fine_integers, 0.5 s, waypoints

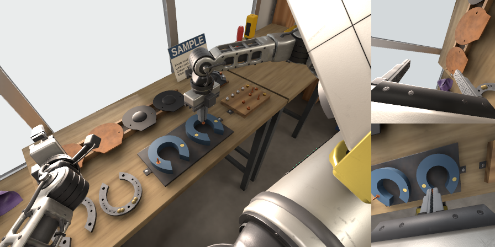R 455 -54 102, 0 -1 -100, 12 -99 0, 4. L 514 372 198, 93 11 -34, -34 -4 -94, 110. Base. Camera 62 246 582, 60 -35 -72, -56 -83 -6
45468,-5391,10166,31311,1841,-40,350,51447,37202,19786,-15328,13545,-9506,11000,0,0,0

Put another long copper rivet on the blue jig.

44553,4148,8584,31342,1853,0,0,51442,37204,19852,-15319,13542,-9519,11000,-5,-3,-4
